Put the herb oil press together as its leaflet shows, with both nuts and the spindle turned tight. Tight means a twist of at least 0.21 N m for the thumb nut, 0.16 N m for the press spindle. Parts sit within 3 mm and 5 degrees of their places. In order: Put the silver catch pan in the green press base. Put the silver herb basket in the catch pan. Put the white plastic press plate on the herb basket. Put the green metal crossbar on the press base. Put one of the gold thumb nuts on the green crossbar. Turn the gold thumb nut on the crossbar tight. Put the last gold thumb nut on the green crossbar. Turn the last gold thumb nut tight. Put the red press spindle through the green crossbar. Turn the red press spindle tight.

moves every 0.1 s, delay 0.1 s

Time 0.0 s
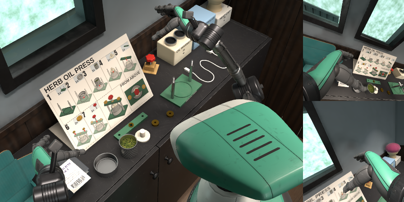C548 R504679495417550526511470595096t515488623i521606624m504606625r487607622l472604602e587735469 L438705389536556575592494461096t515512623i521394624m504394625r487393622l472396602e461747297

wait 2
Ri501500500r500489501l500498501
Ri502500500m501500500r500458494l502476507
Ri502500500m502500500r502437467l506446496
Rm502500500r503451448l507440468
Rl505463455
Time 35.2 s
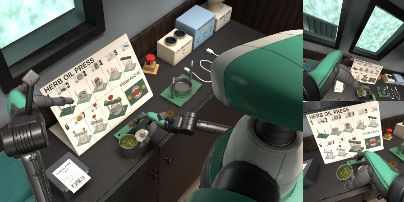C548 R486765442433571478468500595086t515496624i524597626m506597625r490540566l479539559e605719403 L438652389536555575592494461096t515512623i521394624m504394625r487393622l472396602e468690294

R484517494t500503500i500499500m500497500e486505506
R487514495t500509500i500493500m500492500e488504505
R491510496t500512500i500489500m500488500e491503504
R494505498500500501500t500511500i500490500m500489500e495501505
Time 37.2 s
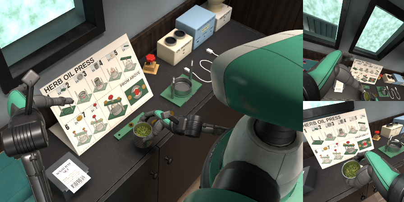C548 R497752442430571492489500599061t515509624i523586625m506586625r490541557l478541551e615714399 L438652389536555575592494461096t515512623i521394624m504394625r487393622l472396602e468690294

R539481525500516500500r500502499e520487487
R537489534500516500500e515490493
R532498540501516500500t502525497e509493502
R528505543501515500500e505497509
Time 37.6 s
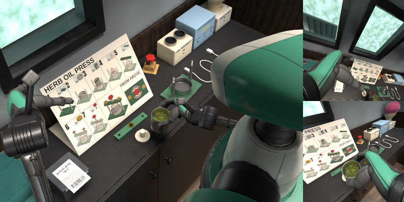C548 R512747455430571508512500599062t515509624i523586625m506586625r490543556l478542551e622710397 L438652389536555575592494461096t515512623i521394624m504394625r487393622l472396602e468690294

R526508545500514500500t502524497i500489500m500487498e500500508
R525509546500514500500t502523497e496503505
R525508545500514500500e493505503
R525508544500514500500t502525497e491506504
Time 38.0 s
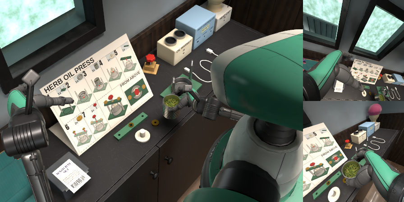C548 R522751475433571522531500595062t515509624i524586626m506586625r490543556l478542551e621710400 L438652389536555575592494461096t515512623i521394624m504394625r487393622l472396602e468690294

R525508544500515500500t502526496i499488499m499486498e490507507
R525508544501515500500e488508509
R525508544501514500500e486509508
R524509544500514499500t503526496e481511506
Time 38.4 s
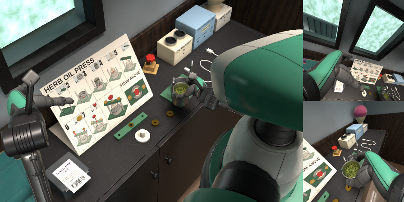C548 R532755493438570535549500587061t515509624i523586626m505585625r490543556l478542551e617713403 L438653389536555575592494461096t515512623i521394624m504394625r487393622l472396602e468690294

R522507540500513500500e481510508
R519506535500511500500e484507510
R514504525500508500500t502524497m500487498e490504510
R509502515500505499500
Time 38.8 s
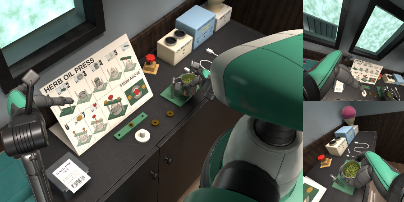C548 R540758509444570544562501579061t516509624i523586626m505586625r490543556l478542551e611716407 L438652389536555575592494461096t515512623i521394624m504394625r487393622l472396602e468690294

R505501507500503499500t501523497i499489500
R503500504
hold
Rt502524497i500488499
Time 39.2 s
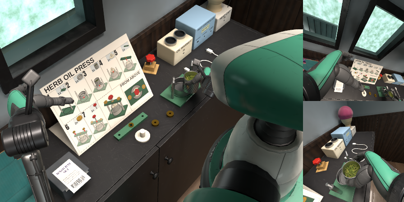C548 R542758511446571545564500577062t515509624i523586626m505586625r490543556l478542551e610717408 L438652389536555575592494461096t515512623i521394624m504394625r487393622l472396602e468690294

Rt502526496i500487499m500486497
hold
hold
Rt501525496i499488499
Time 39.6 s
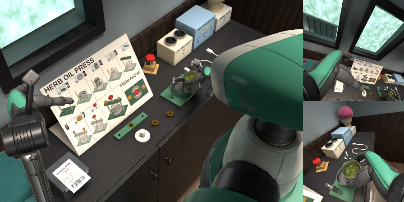C548 R542758511446571545564500577061t515509624i523585626m505585625r490543556l478542551e610717408 L438652389536555575592494461096t515512623i521394624m504394625r487393622l472396602e468690294

R499499500
R495499503t502524497i500489499m500487498
R491499506i500490499m500488498
R486498510t502522498i500491500
R483499512t502521498m500489499
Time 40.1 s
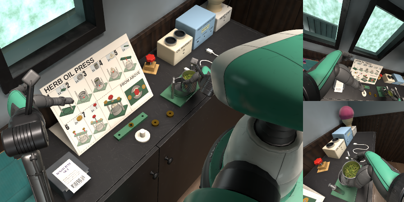C548 R538758513446571545564500577062t515509624i524585625m506585625r490543556l478542551e607718410 L438652389536555575592494461096t515512623i521394624m504394625r487393622l472396602e468690294

R483502512
R487506510t502523497m500489498
R492511505t502525496i499489499m500487497e491502507
R498515501t502526496i499488499m500486497e495501503
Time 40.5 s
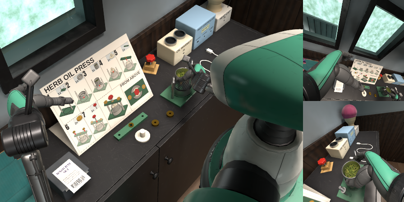C548 R533761518446571545564500577062t515509624i524586626m506585625r490543556l478542551e601719414 L438653389536555575592494461096t515512623i521394624m504394625r487393622l472396602e468690294

R500515499e497501500
R500511499
R500507499t502525497m500487498
R501505499t502524497i500489500m500488498
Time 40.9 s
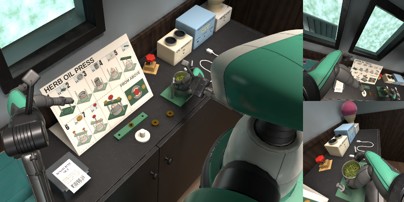C548 R533766518446571545564500577061t515509624i523585625m506585625r490543556l478542551e599720414 L438652389536555575592494461096t515512623i521394624m504394625r487393622l472396602e468690294

Rt502523497i500490499
R500502499t501522497
hold
Rt499522498
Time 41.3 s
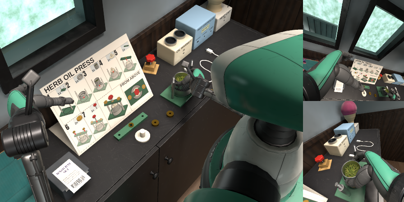C548 R533766518446571545564500577062t516509624i524586625m506585625r490543556l478542551e599720414 L438652389536555575592494461096t515512623i521394624m504394625r487393622l472396602e468690294

R500501500
Rt499520498i499490500m500489498
hold
R500498500500500499500t499523497i499489500m500488498
R500496500t499525497i499488500m500487498
R500498501501500499500t499526496i499487499m500486497
R501502501501500498500
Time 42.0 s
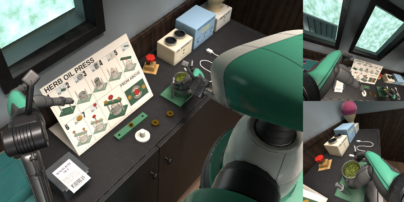C548 R533766517446571545564500577062t515509624i523586626m506586625r490543556l478542551e599720414 L438652389536555575592494461096t515512623i521394624m504394625r487393622l472396602e468690294

R500504500501500499500t502526496
R500504500i500488500m500486498
hold
Rt501524497i499489500m500487498
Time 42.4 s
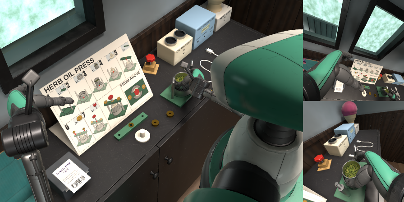C548 R533767518447571546564498577061t516510624i524586626m506586625r490543556l478542551e599720414 L438652389536555575592494461096t515512623i521394624m504394625r487393622l472396602e468690294

R500502500
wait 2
Rt500518498i499491499m500490498
R500502500499501500500t500506500i500497500m500496500
Rt500499500i500501500m500501500
Rt500499500i500501500m500501500
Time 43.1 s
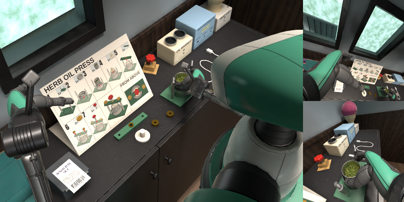C548 R533767518447571546564498577063t516509624i524587626m507586625r490543556l478542551e599720414 L438652389536555575592494461096t515512623i521394624m504394625r487393622l472396602e468690294

Rt500499500i500502500m500502500
R500499499t500498500i500502500m500502500
R505493496t500493500i500506500m500506500r500499501l500499501
R510486492t499493500r500497503
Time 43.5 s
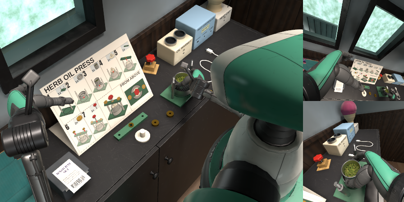C548 R533767517447572546565499576068t516506624i524589626m507589625r490543556l478542551e599720413 L438652389536555575592494461096t515512623i521394624m504394625r487393622l472396602e468690294

R514482488t499496500i500503500m500502500r500498506l500499504
R513480487501499500500i500499500e521494490
R508480484501497499500r500500503l501499506e520493491
R499481480500495499500t500503500m500497500r500500505l501499505e518494492
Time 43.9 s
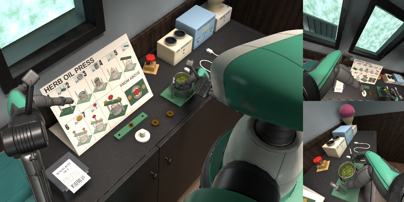C548 R538760513447571546564498577077t515501624i524593626m507593625r490540562l478540555e607718409 L438652389536555575592494461096t515512623i521394624m504394625r487393622l472396602e468690294

R486483472499492499500t500508500i500493500m500492500e514495492
R475486466499488498500t500512500i500489500m500488500e511496493
R469494462499486498500t499512500i500489500m500488500e507497493
R468505460499486498500t499511500i500489500m500490500e504498493
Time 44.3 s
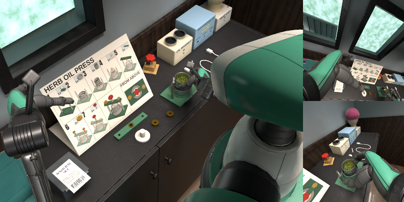C548 R532754500444573538553497585058t515510624i524584626m507582625r490540566l479539559e612716406 L438652389536555575592494461096t515512623i521394624m504394625r487393622l472396602e468690294

R468512459498486498500t500503500i500495500m500495500e502500494
R468515460498486498500t500502500i500495500m500497500e500501495
R469517460498486499500t500499500i500499500m500499500e498502496
R468516460499486499500t500506499i499495499m500496499r500500499e496502497
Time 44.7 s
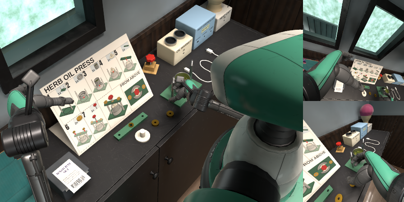C548 R518759483440576525536498593044t515517625i524576626m506575625r490540566l479539559e611717404 L438652389536555575592494461096t515512623i521394624m504394625r487393622l472396602e468690294

R468516460499486498500t500502500i500499500m500499500r499500500e494502498
R468516461499486498500t500505499i500497499m500498499r500500499e492503499
R471515463498487498500t500499500i500501500m500501500r500500501e492504500
R474513467499489499500t500499500e492504501
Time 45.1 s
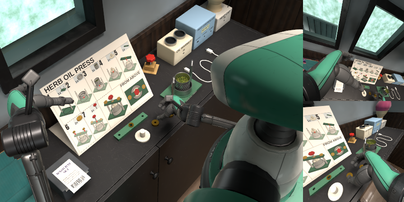C548 R505766466438578512517498599037t515521624i524573625m506573625r490540565l479539559e608718403 L438652389536555575592494461096t515512623i521394624m504394625r487393622l472396602e468690294

R482509477499492499500
R489505486499495499500
R495503493
R497502496500499500500
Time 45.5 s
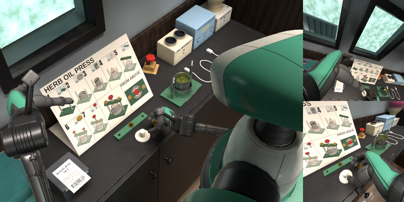C548 R499769457439579505507500600040t515519624i524574625m506574625r490540566l479539559e606719403 L438652389536555575592494461096t515512623i521394624m504394625r487393622l472396602e468690294

hold
hold
hold
R495505500499499500500
R489512500
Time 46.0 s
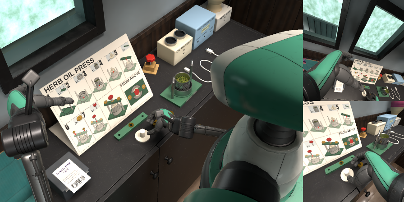C548 R498770457438579505507499600040t515519624i524574625m506574625r490540566l479539559e605719403 L438652389536555575592494461096t515512623i521394624m504394625r487393622l472396602e468690294

R485516500e486505509
R486516500t500502500i500498500m500498500e488503514
R490512502t500508500i500492500m500492500e490502511
R494508501t500512500i500489500m500489500e492502504
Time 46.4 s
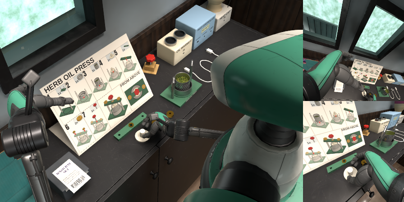C548 R492776457438579503506500600038t515520624i524573625m506572625r490540566l479539559e600721407 L438652389536555575592494461096t515512623i521394624m504394625r487393622l472396602e468690294

R497505500t500511500i500489500m500490500
R498502500t500502500i500499500m500499500r500500499
R499501500t501509497i499496498m500496498r500500498l500500499
Rt502518494i499492497m499492496r500500497l500500497
